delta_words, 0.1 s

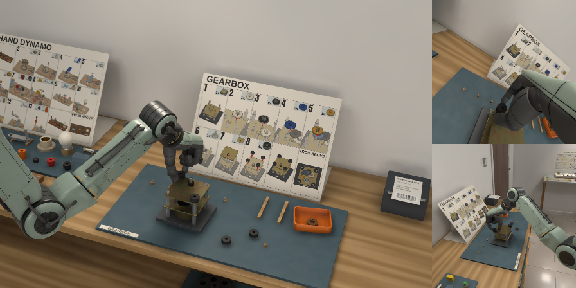R -55 964 1399, 1 100 1, 51 -1 86, 16, tips 19 31 149, 20 81 150, 8 52 88, -13 48 79. Camera 1944, 2 53 85, 100 -4 0

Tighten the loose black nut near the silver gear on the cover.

R right 1 ccw 18 tipleft 1 close 1t500500500i499500500m500500501r500500501
